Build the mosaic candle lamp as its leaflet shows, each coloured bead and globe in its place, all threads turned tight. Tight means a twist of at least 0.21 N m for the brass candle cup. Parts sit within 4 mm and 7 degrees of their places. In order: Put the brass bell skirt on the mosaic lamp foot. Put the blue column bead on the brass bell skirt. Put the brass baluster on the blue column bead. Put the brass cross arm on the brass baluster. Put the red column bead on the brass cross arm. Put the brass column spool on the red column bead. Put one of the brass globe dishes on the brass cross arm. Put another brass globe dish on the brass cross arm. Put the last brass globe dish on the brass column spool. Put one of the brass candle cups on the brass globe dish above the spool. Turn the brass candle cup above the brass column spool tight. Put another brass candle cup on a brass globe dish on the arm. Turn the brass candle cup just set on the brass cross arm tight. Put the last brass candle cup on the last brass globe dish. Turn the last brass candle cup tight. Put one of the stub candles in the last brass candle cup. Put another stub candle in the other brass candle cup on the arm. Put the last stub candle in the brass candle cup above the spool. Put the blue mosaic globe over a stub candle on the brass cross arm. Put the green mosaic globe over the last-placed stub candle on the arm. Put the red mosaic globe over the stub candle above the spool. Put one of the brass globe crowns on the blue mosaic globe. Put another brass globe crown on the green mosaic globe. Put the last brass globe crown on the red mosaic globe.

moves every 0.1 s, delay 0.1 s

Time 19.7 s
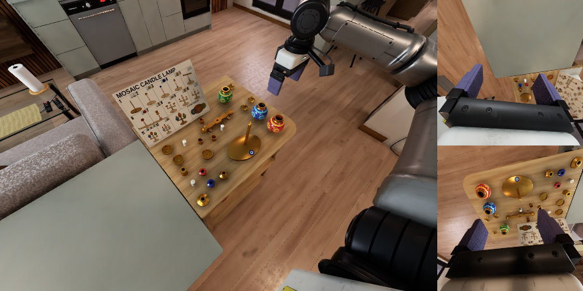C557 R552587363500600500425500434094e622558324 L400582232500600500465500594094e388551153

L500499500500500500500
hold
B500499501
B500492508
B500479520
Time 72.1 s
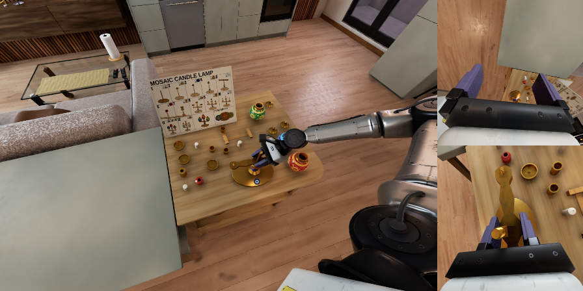C557 R538656331431571486481500598036e631572315 L399579229500600500464500593094e388548150

R500500501500501500500
hold
hold
R500501500500500500516
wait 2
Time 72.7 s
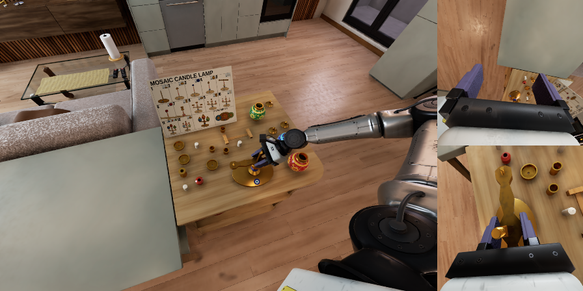C557 R538656331430571487481500598038e631572315 L399579229500600500464500593094e388548150

hold
R500500500
hold
R501499500
R505496501
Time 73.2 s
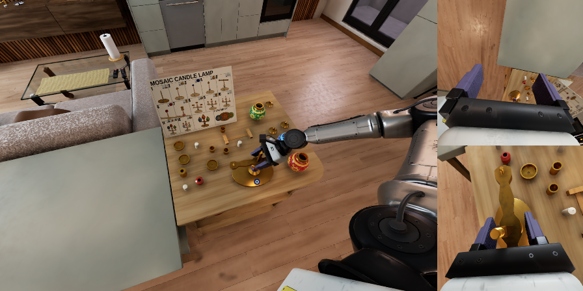C557 R538656331431571487481500598052e631572315 L399579229500600500464500593094e388548150

R511491502
R518484503
R523478504
R521472504
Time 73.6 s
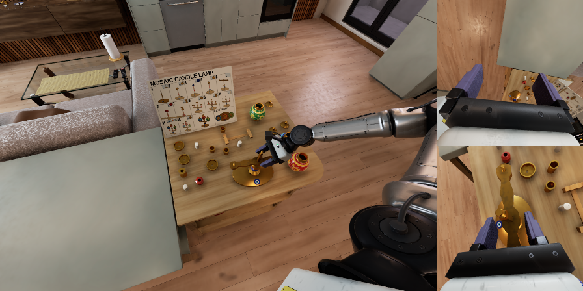C557 R545649332431571487481500598052e635566310 L399579229500600500464500593094e388548150

R515467503
R507460502e513483480
R502455501e512485480
R500454500
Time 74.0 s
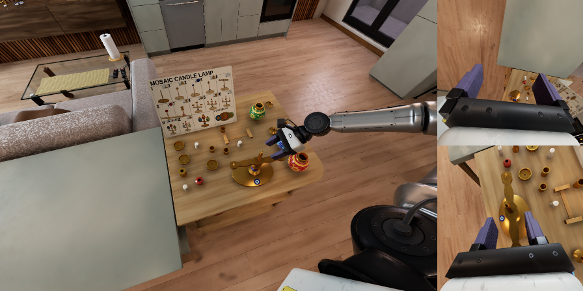C557 R549633333431571487481500598052e641558302 L399579229500600500464500593094e388549150

R500457500
R500468500
R500480499
R499491500
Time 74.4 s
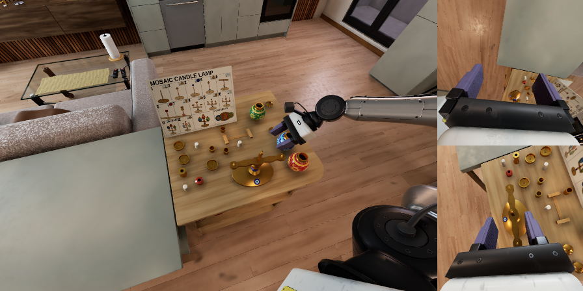C557 R550618333431571487481500598052e644553297 L399579229500600500464500593094e388548150

R499497500
hold
hold
hold
R499501501
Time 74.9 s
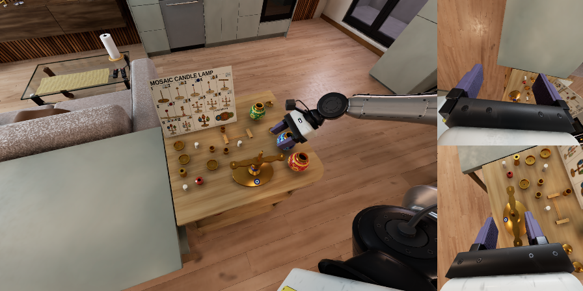C557 R549618333431571487481500598052e644553296 L399579229500600500464500593094e388548150

R496502501500498500500
R492503501499496501500
R487505501498494502500e495515513
R482507501498493502500e491520518
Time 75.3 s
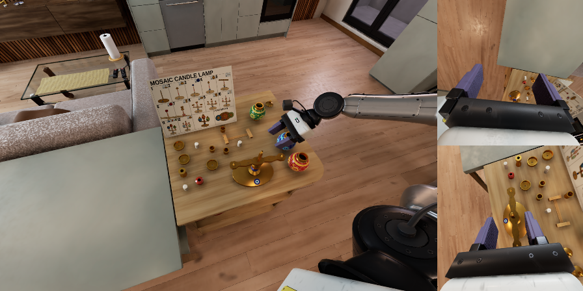C557 R546619333430570482476501597052e642557300 L399579229500600500464500593094e388548150

R477507501498491502500e488521522
R473508501498489503500e482522527
R468508500498487503500e478523530
R464508498498485503500
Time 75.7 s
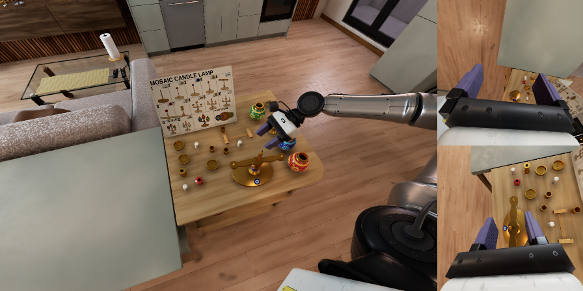C557 R535622333432566469461503592052e635566311 L399578229500600500464500593094e388548150

R461506497499483503500
R458504496499482502500e463522535
R456503494499482502500e457518534
R455500493500481502500e454514532
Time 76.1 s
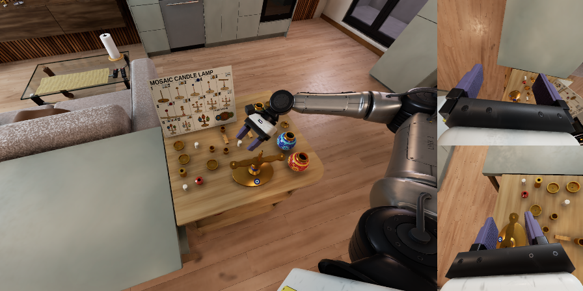C557 R519624332439563453441503580052e624574322 L399578229500600500464500593094e388548150

R456499491501480501500e450511530
R456497489502480500500e448507527
R458495488503481500500e448504523
R461494487503482500500e449500519
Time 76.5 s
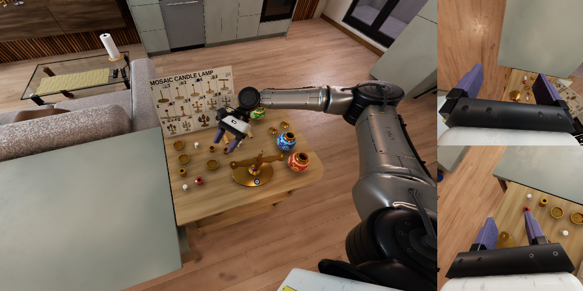C557 R498623327457564437418501557052e597579337 L399578229500600500464500593094e388548150

R464493487503482499500e449496516
R467492487503484499500e454494512
R471492488503486499500e457492509
R476493489503487499500
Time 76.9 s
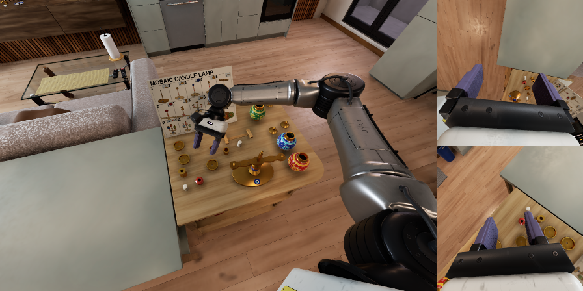C557 R484620321474567431406500535052e576577342 L399578229500600500464500593094e388548150

R480494490503489499500
R485495492503492499500
R490496494502495499500e485493501
R494498497501497500500
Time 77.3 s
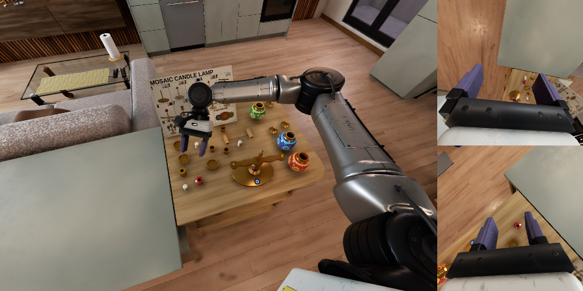C557 R477617318484570431403500523052e566574343 L399578229500600500464500593094e388548150

hold
R500500500
hold
hold
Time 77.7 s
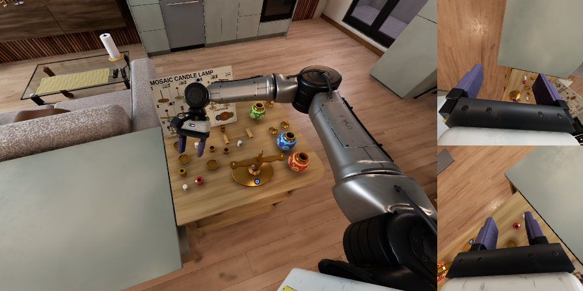C557 R477617317485571431402500522052e565574343 L399578229500600500464500593094e388548150

R500507500500500500505
R500517500
R500531500
R500542500
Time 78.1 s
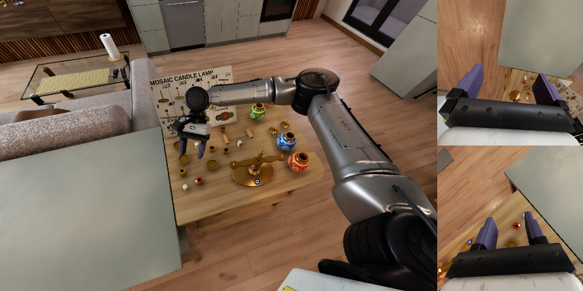C557 R477624317485571431402500522052e564577343 L399578229500600500464500593094e388548150

R500550499
R500552499e491521497
R500553500
R499551501
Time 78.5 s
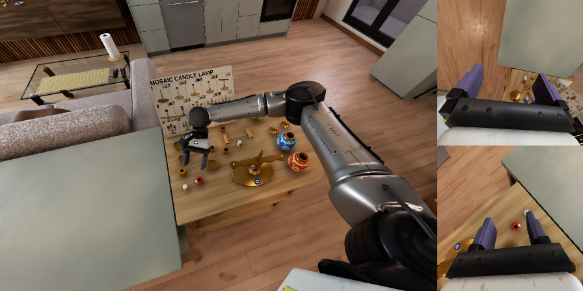C557 R477646317485570431402500521057e561587342 L399578229500600500464500593094e388548150

R500550500
R500547500
R500536500
R500522500
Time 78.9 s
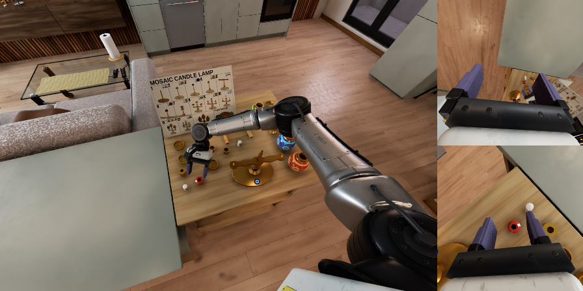C557 R477665317485570430402500521057e557598339 L399578229500600500464500593094e388548150

R500510501
hold
hold
hold
hold
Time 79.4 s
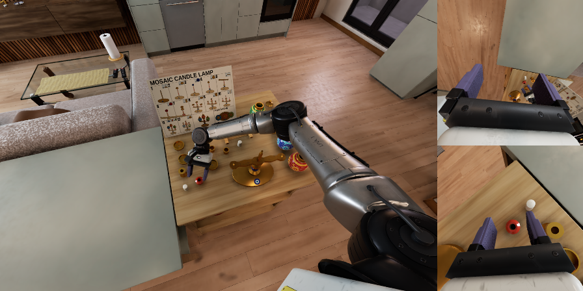C557 R477668317485571431402500522057e556599338 L399578229500600500464500593094e388548150

R500508500e496501499
R500517499
R500524498
R501528499
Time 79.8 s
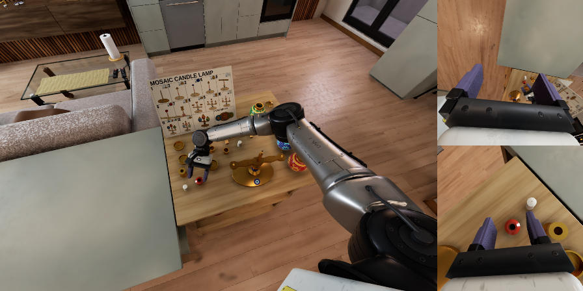C557 R477675317485570431402500522057e554603337 L399578229500600500464500593094e388548150

R501524500
R500517500
R500508500
hold
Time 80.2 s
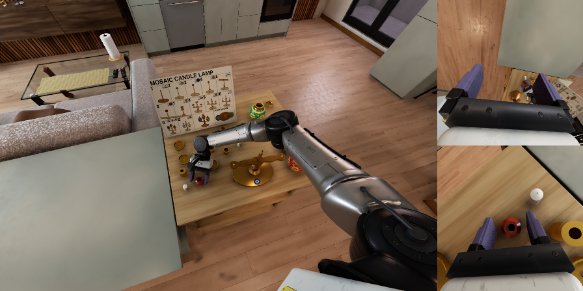C557 R477682317485570431402500522057e552607335 L399578229500600500464500593094e388548150

hold
R500500501501500500460
R500500500500500500460
R500500500500500500460
hold
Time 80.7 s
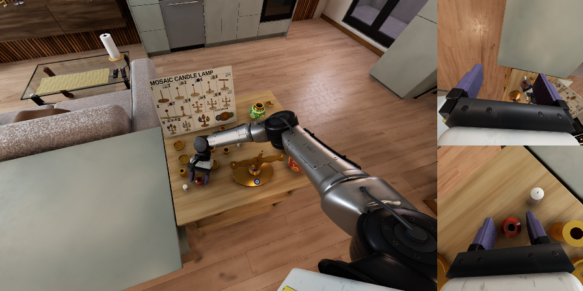C557 R477682317485571431402500522057e552607335 L399578229500600500464500593094e388548150

hold
hold
R500500500500500500460
R500500500500500500460
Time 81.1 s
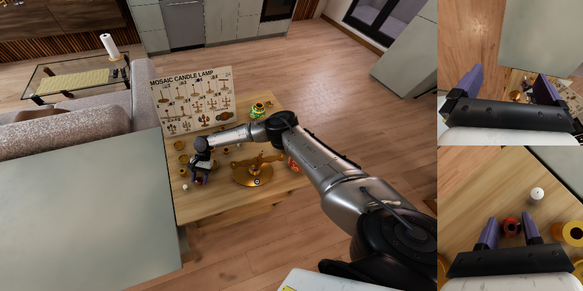C557 R477682317484571431402500522035e552607335 L399578229500600500464500593094e388548150

R500500500500500500465
hold
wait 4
R500492500
R500483500
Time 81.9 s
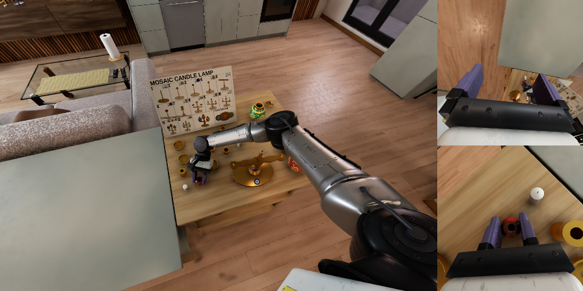C557 R477682317485571431402500522034e553606335 L399578229500600500464500593094e388548150

R504470501500502500500e513479510
R509461502500504500500
R519458505500509500500
R528460506499513500500
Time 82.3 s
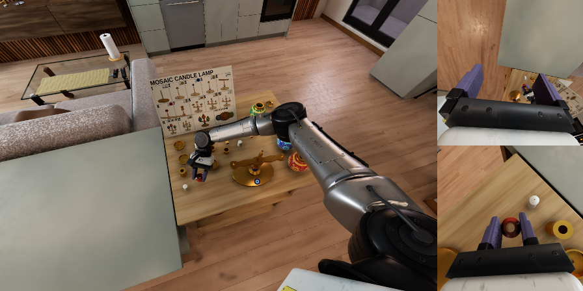C557 R479668318481571432403499526034e563596339 L399578229500600500464500593094e388548150

R534462507499515500500
R535463507499516500500
R535463507499516500500
R536463507499516500500
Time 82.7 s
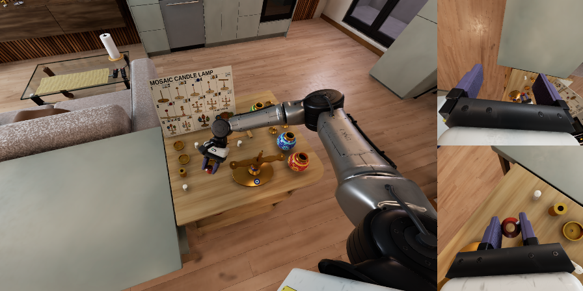C557 R493652321466571438412500548034e587586339 L399578229500600500464500593094e388548150

R536463508500517500500
R535463508500517500500
R536464508499516500500
R536465508499516500500
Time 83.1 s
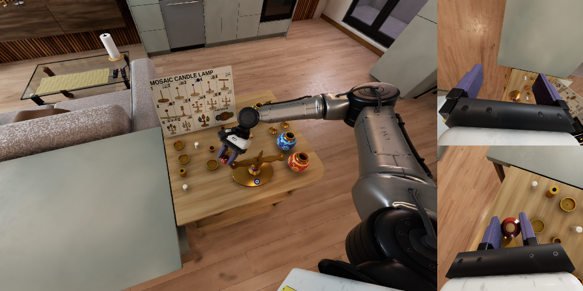C557 R509636324452571449427500568034e610577331 L399578229500600500464500593094e388548150

R539470509500517500500
R542476510500518500500
R545486510499518500500
R546496510499517500500
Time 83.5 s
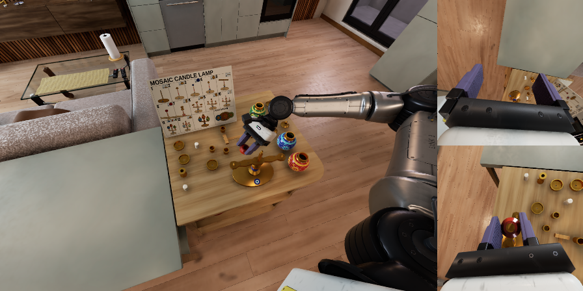C557 R526624328440571463447500585034e630570316 L399578229500600500464500593094e388548150

R543504509500516500500e533493462
R538508508500513500500e525496467 Le500499500
R527508506500509500500
R516506504500506500500
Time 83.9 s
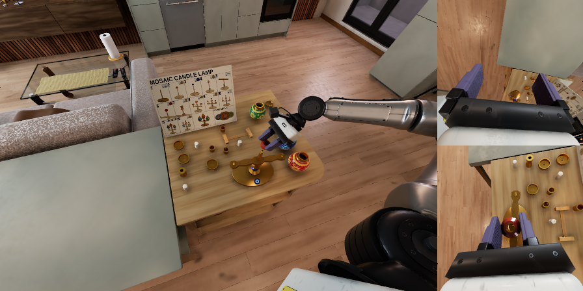C557 R544625332433570476466500594034e642567302 L399577229500600500464500593094e388547150

R507504502
hold
hold
hold
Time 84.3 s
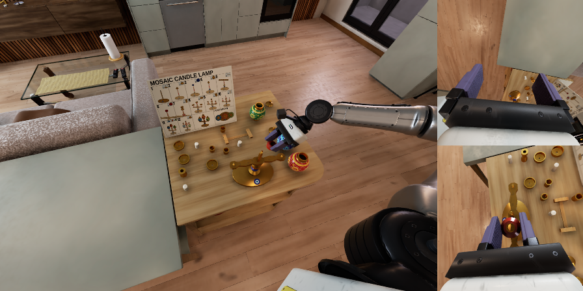C557 R547627333433571478470500595034e643568301 L399579229500600500464500593094e388548150

R500500500
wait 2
R494501498
R487502496
R482505495
R482509494
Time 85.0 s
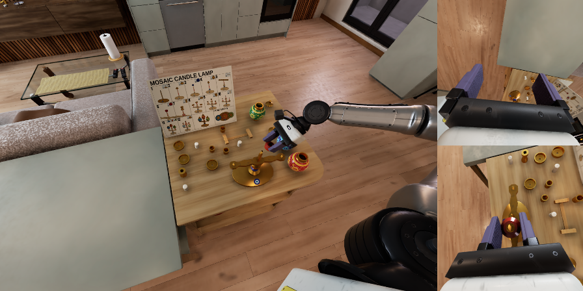C557 R543628332433571478470500595034e640568304 L399579229500600500464500593094e388548150

R488512496
R496513499501500500500
R500511500
R500509500
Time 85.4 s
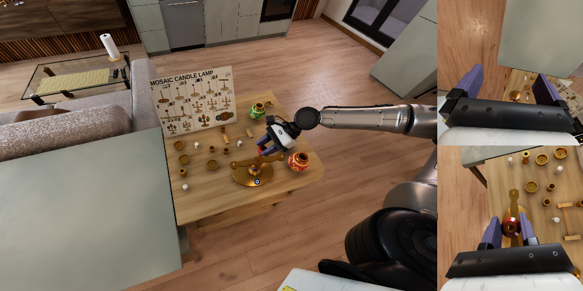C557 R539632330433571479470500595034e638569307 L399579229500600500464500593094e388548150

R500511500
R500515500
R501524500
R500530500
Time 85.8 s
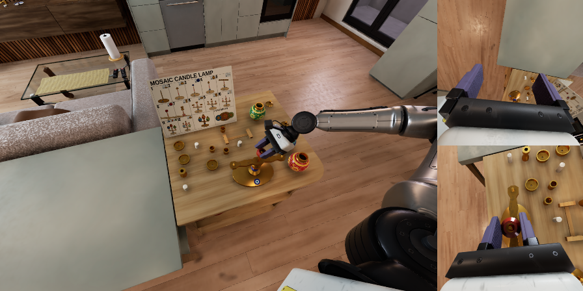C557 R539637330433571479470500595034e637569309 L399579229500600500464500593094e388548150

R500526500
R500518500
R501512500
R501508501
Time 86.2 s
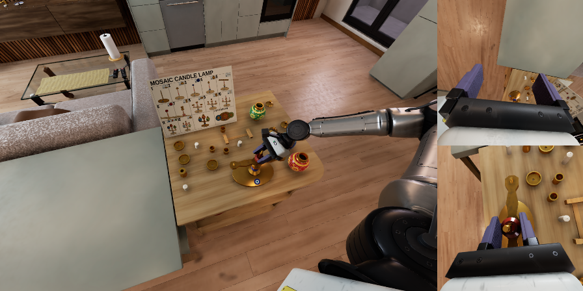C557 R539648330433571479470500595034e633571313 L399579229500600500464500593094e388548150

hold
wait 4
R500501500500500500523
hold
hold
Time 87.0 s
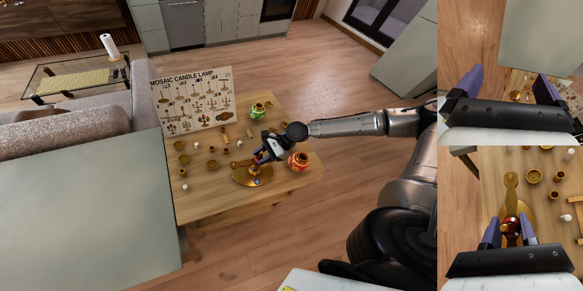C557 R539650331432571479470500595034e633572313 L399579229500600500464500593094e388548150

hold
hold
hold
R503497501
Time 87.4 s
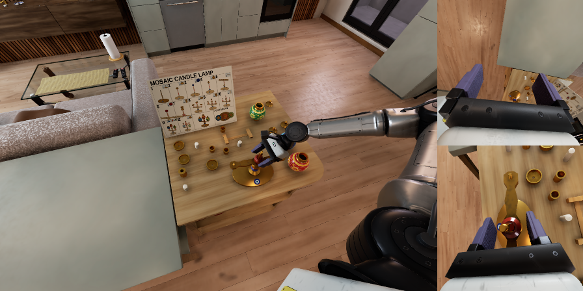C557 R539650331433571479470500595057e633572314 L399579229500600500464500593094e388548150

R509492502
R517485507
R523479513
R519479523500498500497
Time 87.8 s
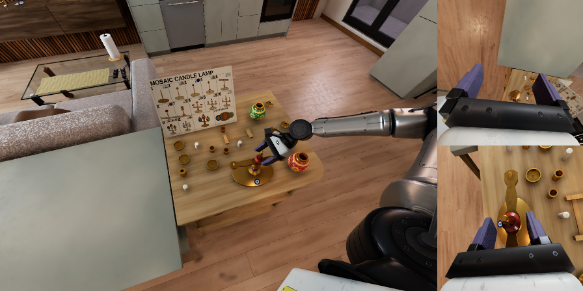C557 R544646333433571479470499595057e637569308 L399579229500600500464500593094e388548150

R508484535500495500500
R488492537500493500500
R468501527500492500500
R454508512500492500500
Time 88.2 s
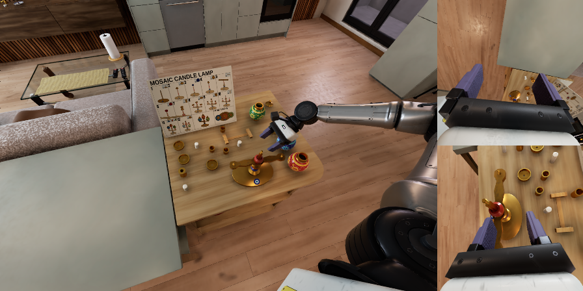C557 R544640346434571474463500593055e631571316 L399579229500600500464500593094e388548150

R448512497500492500500
R447515489500493499500
R448515486500493499500e460510528
R448514487500493500500e457510526
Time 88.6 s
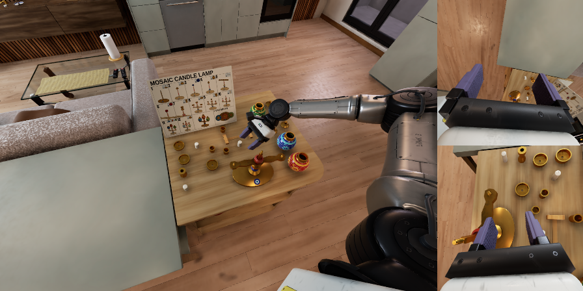C557 R522645345438571466452501588054e614577329 L399579229500600500464500593094e388548150

R447513488501493501500e454511524
R447515487500493500500e453511521
R448515486500493500500e451513518
R448514487500493500500e449513515
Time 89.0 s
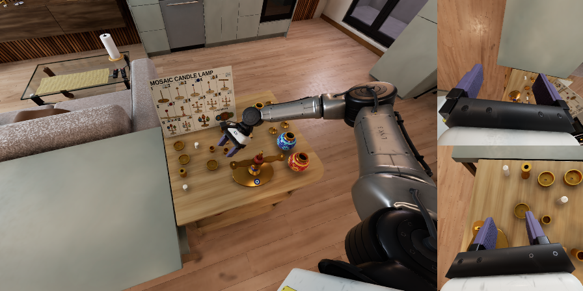C557 R500651339442571459442500582054e593582338 L399578229500600500464500593094e388548150

R448514487500493500500e446513512
R447514487501493500500
R448514487501493500500
R449514487500493500500
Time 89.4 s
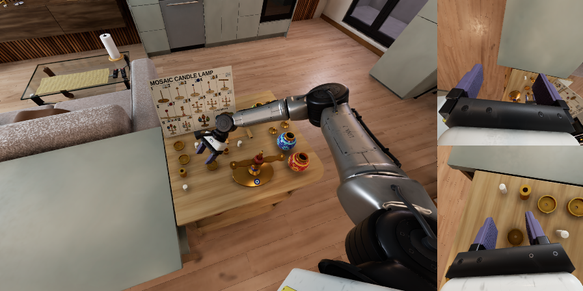C557 R477658333447571453434500575054e570588341 L399578229500600500464500593094e388548150

R450514488500493500500
R458512490500494501500
R471507493500496501500
R485504496
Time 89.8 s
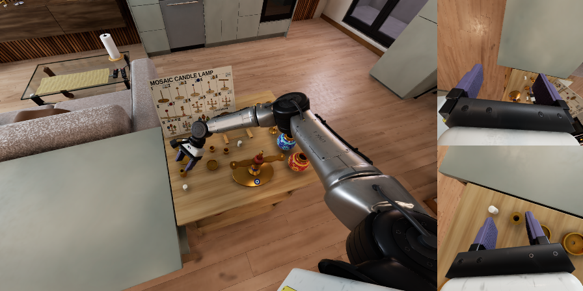C557 R459663328451571448427500569054e554594340 L399578229500600500464500593094e388548150

hold
R499501500
R500500500
R500500500
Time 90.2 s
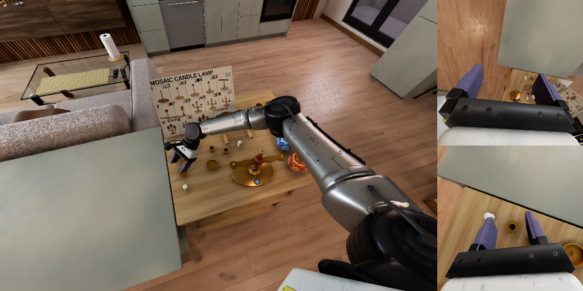C557 R455664327452571448426500568054e550596339 L399578229500600500464500593094e388548150

hold
hold
R500508500e497500499
R501516499e494506498
R500524497
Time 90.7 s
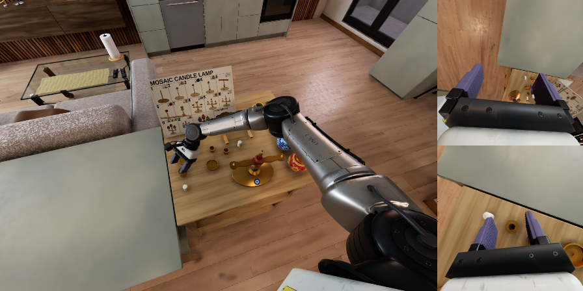C557 R455666327452571448426500568054e549596338 L399579229500600500464500593094e388548150

R501528498
R501524499
R500517499
R500508500501500500500
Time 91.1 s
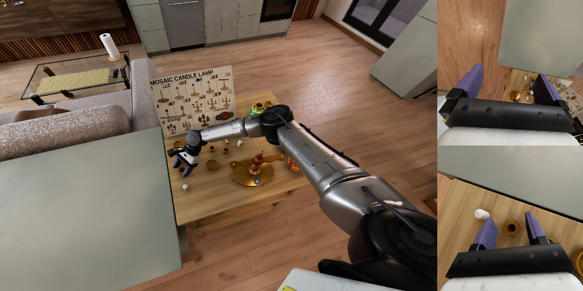C557 R455677327452570448426500568054e546603335 L399578229500600500464500593094e388548150

hold
hold
R500500501500500500460
R500500500500500500460
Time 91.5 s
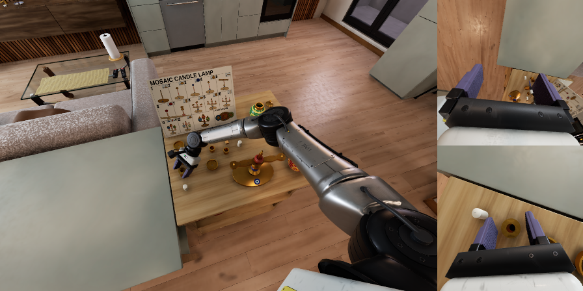C557 R455677327452571448426500568054e546603335 L399578229500600500464500593094e388548150

R500500500500500500460
R500500500
hold
R500500500500500500460
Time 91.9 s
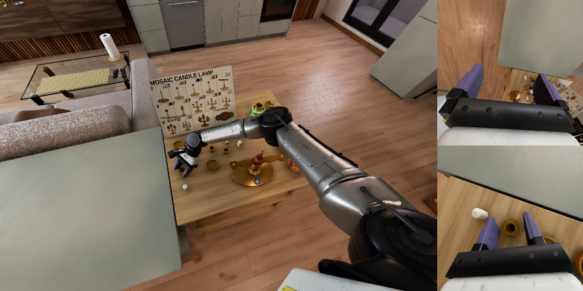C557 R455677327452571448426500568043e546603335 L399578229500600500464500593094e388548150

R500500500500500500461
hold
hold
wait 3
R500493500
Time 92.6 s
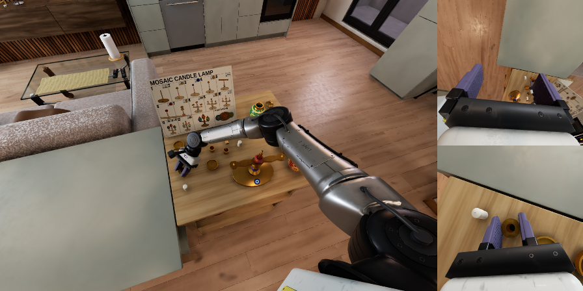C557 R455677327452571448426500568032e546603335 L399578229500600500464500593094e388548150

R501483500
R506471501500499500500
R514463502500497500500
R528464503500495500500e529474511
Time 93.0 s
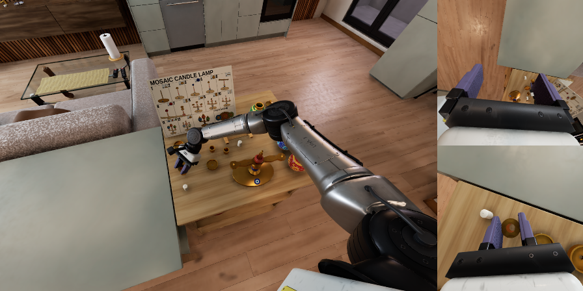C557 R458666327453571448425499566031e552596339 L399578229500600500464500593094e388548150

R539469504499493500500e536477509
R545474505499492500500e540480506
R547476505500491500500
R548476505500491499500
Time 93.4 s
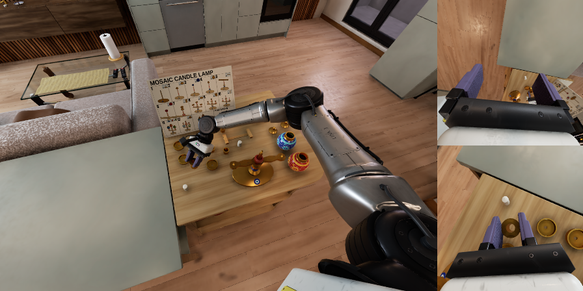C557 R474656329458571444420499559031e564589341 L399578229500600500464500593094e388548150

R548476505499491499500
R549476505499491500500
R549476505499492500500
R549477505500491500500e539484492
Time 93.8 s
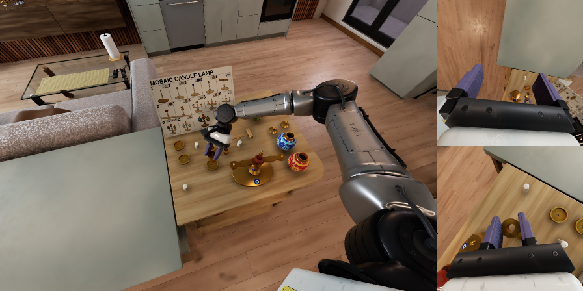C557 R497644331466571438412500548031e586581340 L399578229500600500464500593094e388548150

R548476505500491500500e536483491
R548476505499491500500
R549477505499491500500
R549477505500491500500
